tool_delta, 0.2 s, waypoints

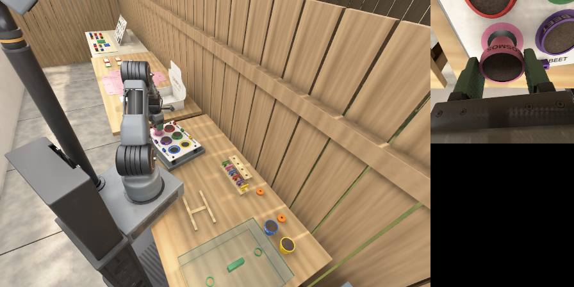R -298 772 982, 0 100 0, 65 0 -76, 56. Base. Camera 1691, 4 67 74, 100 -6 0

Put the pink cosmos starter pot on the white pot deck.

R500500517500500500495 B500500500
